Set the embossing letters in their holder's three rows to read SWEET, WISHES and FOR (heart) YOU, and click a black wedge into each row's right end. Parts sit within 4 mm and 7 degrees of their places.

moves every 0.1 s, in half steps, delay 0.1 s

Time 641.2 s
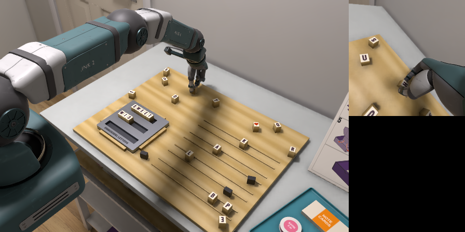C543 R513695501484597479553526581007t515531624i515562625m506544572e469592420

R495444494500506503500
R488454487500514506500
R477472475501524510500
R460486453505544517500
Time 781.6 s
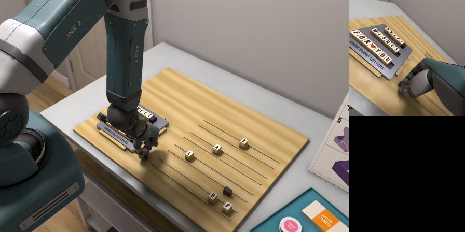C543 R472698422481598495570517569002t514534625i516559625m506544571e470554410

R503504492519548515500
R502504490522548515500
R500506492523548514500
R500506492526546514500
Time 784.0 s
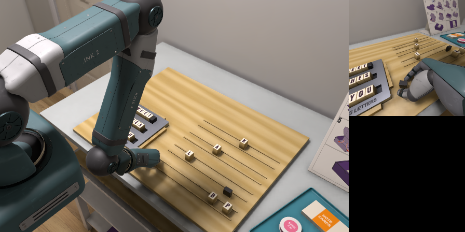C543 R472699420484573566598517505018t515524624i515570625m506544572e478580413

R500488500
R500466500
R501458501495492494500m500500501
R500462503486480485500
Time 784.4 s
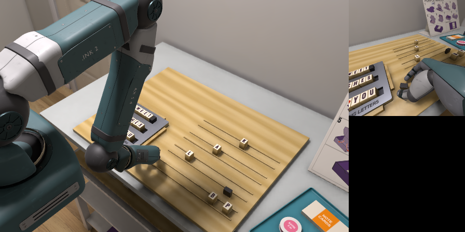C543 R472694420483574565599516507018t515524624i515570625m506543574e477573412

R498474504480472481500
R500488506478468479500
R498496507473460473500
R498498510465446464500
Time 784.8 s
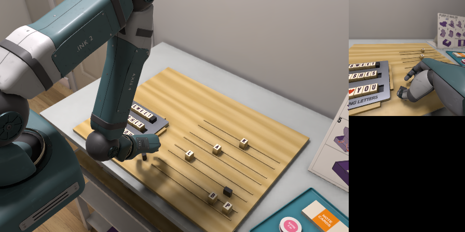C543 R472691421484587547596502529018t515524624i515570625m506543574e475565411

R497498511459434459500
R495498510458430457500
R494498508459428459500
R494500508462428459500
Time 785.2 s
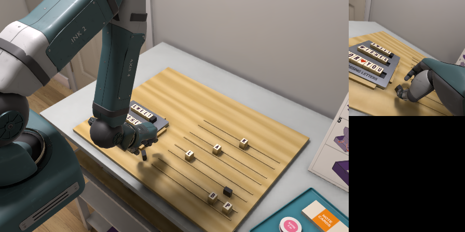C543 R472691421499599512567492573018t515524624i515570625m506543574e471557411

R493502507462428459500
R491502505464426460500
R491502505465426459500
R491502505468424459500
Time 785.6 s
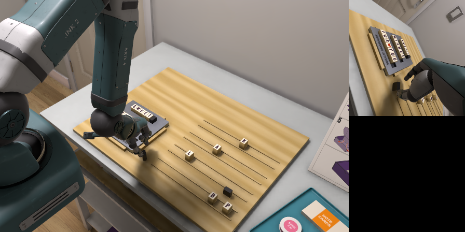C543 R471691422529595493517502598018t515524624i515570625m506543574e465553413

R493506504470436465500
R496508501480452475500
R497508500488470484500
hold
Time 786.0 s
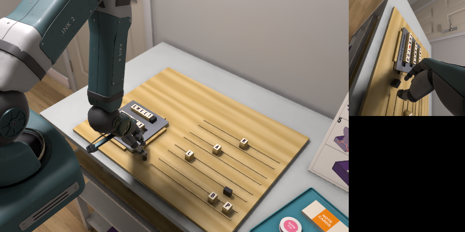C543 R471692422551586493482519597018t515524624i515570625m506543574e462554415

R499502499
hold
R500500500
hold
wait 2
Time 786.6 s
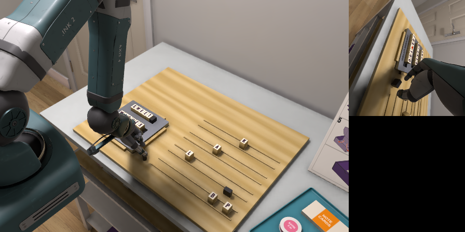C543 R471692422551586493481519596018t515524624i515570625m506543574e462554415

R499502499500490492500
R499506496502484485500
R499510496503488489500
R499512499
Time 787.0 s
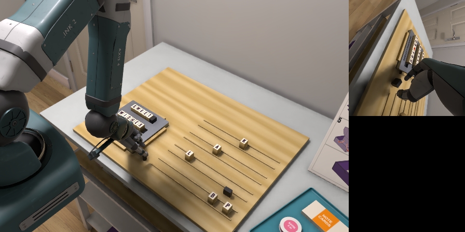C543 R471693422558582498475519595018t515524624i515570625m506543574e463558417

R500518500
R500520500
R500518500
R500512500500500500500
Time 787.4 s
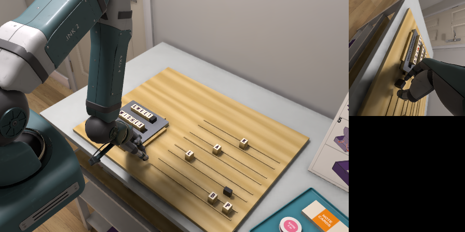C543 R471697422558582499475519595018t515524624i515570625m506543574e463562419

hold
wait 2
Rt500505500i500496500
hold
Rt500505500i500496500
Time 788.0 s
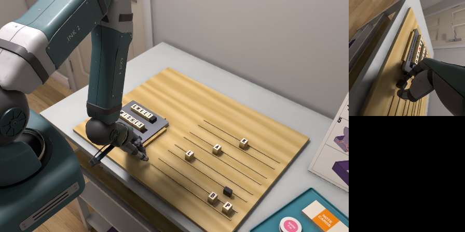C543 R471698422558582499475519595014t515527624i515567625m506543574e463563419

Rt500504500i500496500
Rt500504500i500496500
Rt500504500i500496500
Rt500502499i500498499
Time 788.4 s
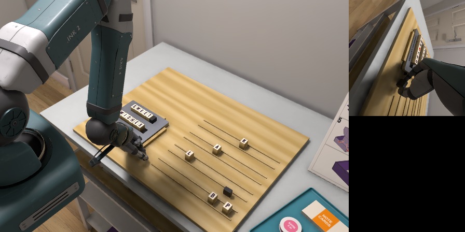C543 R471698422558582499475519595009t515530625i515565626m506543574e463563419

Rt500503499i500497499m500500497
R500492500t500505499i500495499
R500478500m500500497
R501460501500502503500i501495499m500500497
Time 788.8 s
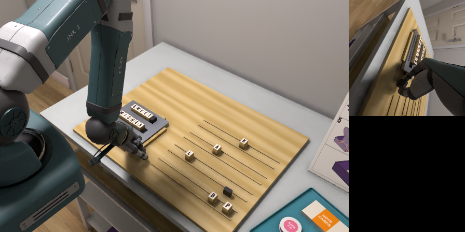C543 R471696422558582499475519595009t515530624i515564626m507544571e463560418

R501444504501504504500
R502446511501512510500
R506460522502524520500
R508474536501538531500
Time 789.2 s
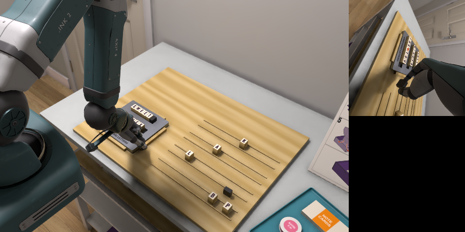C543 R471685424550586494483516597009t515530625i516564625m507544569e460546412

R512484549502552541500
R512490557502564547500
R513494559502568547500
R512498557499568544500
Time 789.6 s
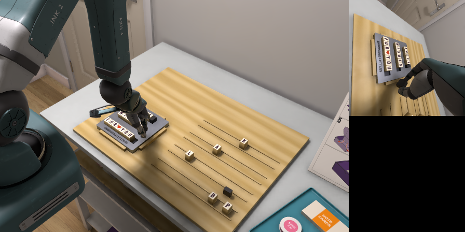C543 R472684435514597481522516596009t515530625i516564625m507544569e458540408

R512500554498566540500
R508508544499556531500
R506516527499538520500
R502526514499520511500
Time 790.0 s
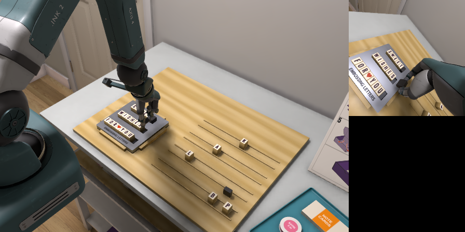C543 R473685444483597480553526581009t515530625i516564625m507544569e459542410

R503534506501508504500
R501532501
R500524500500500500500
R499516499500500500500
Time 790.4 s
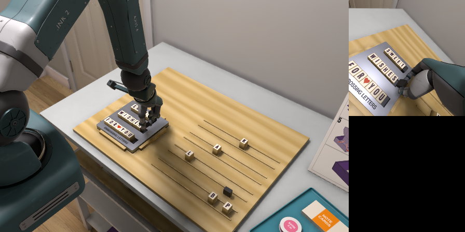C543 R473692445480596481556527579009t515530625i516564625m507544569e461548413

hold
hold
hold
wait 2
R500504503497504503500
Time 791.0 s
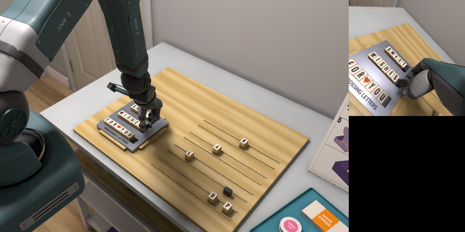C543 R473693445481596481556527579009t515530625i516564625m507544569e461549413

R497508506495506507500
R497510506496504504500
R501508504499502501500
R504504504
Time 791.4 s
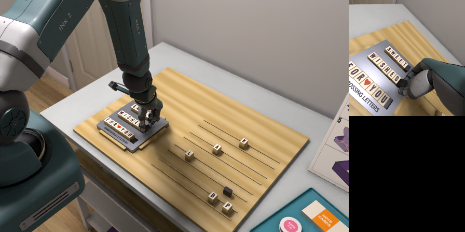C543 R473694446477595479557530576009t515530625i516564625m507544569e461550414

R503504503501500499500t502505499i500496499m500500499
R497504500513500494500
R493504495522502488500
R492502494522502488500
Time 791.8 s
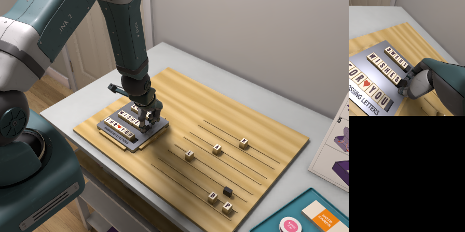C543 R472695446481597487559521578009t516530625i515563625m507544569e461551415

R492502497517500492500
R493502501
R494502503
R497500503
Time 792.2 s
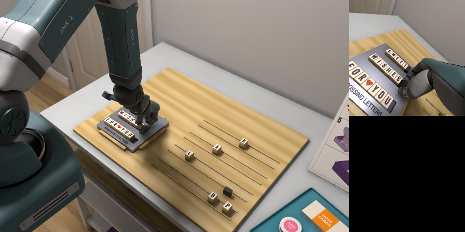C543 R471696446485599495559513579009t516530625i515564625m507544568e461553416

R497500503
R496500504
hold
R497500503
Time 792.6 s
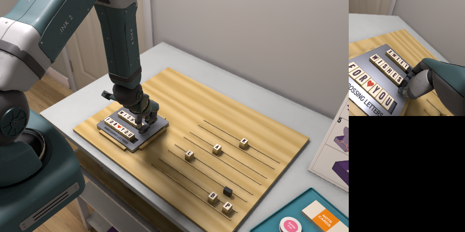C543 R471695447484599495559513579009t516530625i515564625m507544568e460553416

hold
hold
hold
Rt500502499i500498499
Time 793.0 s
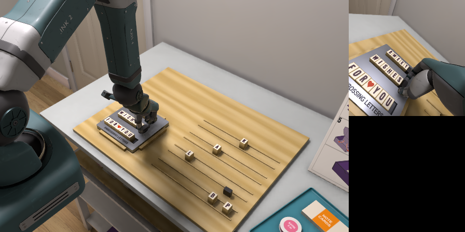C543 R471695447484599495559513579009t516530625i515564625m507544568e460553416

Rt500499500i500499500
Rt500498500i500502500
Rt500496500i500504500
Rt500494500i500507500m500500502
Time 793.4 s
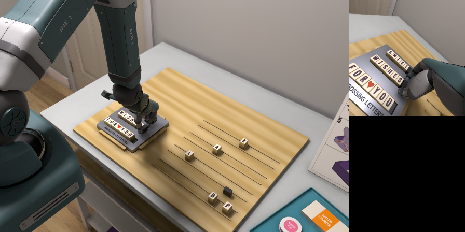C543 R471695447484599495559513579012t515528625i515565625m507544568e460553416

Ri500507500
Rt500497500i500506500m500499503
Rm500499503
R500490500i500503500m500500503
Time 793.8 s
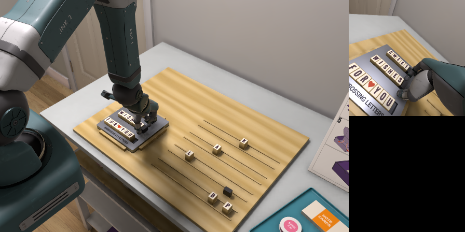C543 R470695447484599495559513579019t515523625i515571625m507543572e460553416

R500470500m500501503
R503458497i500499501
R506462492i500497500
R516474482500500497500t500501500
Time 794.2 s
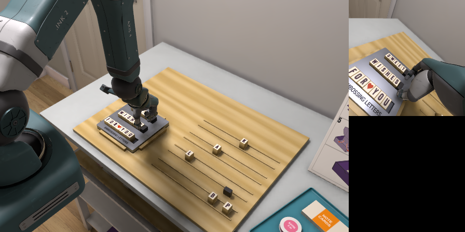C543 R471688446485599495559513579020t515523625i515572626m507544574e459546412

R533484467497500494500
R555490447495500491500
R574496427494500487500
R587500412491500484500
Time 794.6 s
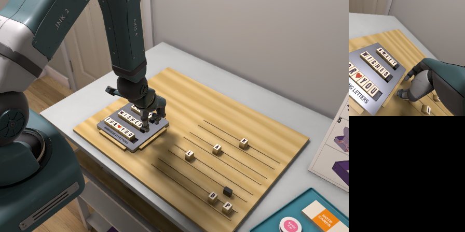C543 R482686436491599492560512579018t515524625i515570625m507544574e466543406

R592502408488500484500
R595502408486500485500
R596502407486500485500
R596502407485500487500
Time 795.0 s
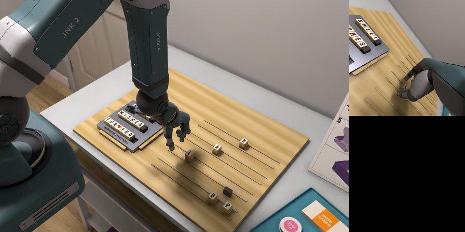C543 R502686416502599483562512578018t515524625i515570625m507544574e479543394

R595502405485500487500
R595502405484500488500
R595502405484500488500
R582506417486498491500
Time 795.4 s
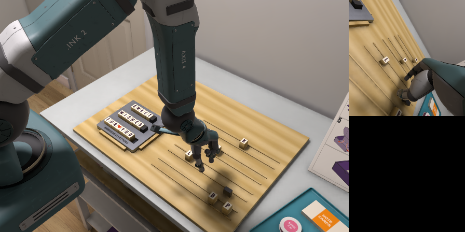C543 R522687397511595472563515576018t515524625i515570625m507544574e489544381

R558512442489498494500
R534514466493498495500
R515514484
R505514493
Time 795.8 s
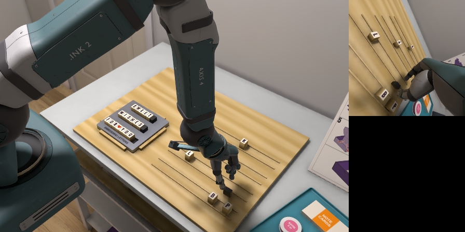C543 R530689388514593467562517576018t515524625i515570625m507544574e493547376

R500516497
R500514500
R500506500
hold
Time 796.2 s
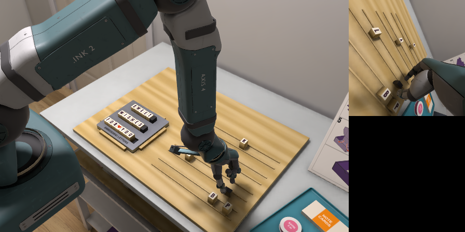C543 R530692388514593467562517576018t515524625i515570625m507544574e494550376

R500500500
hold
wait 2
R501508499t500504500i500496500
R503516500
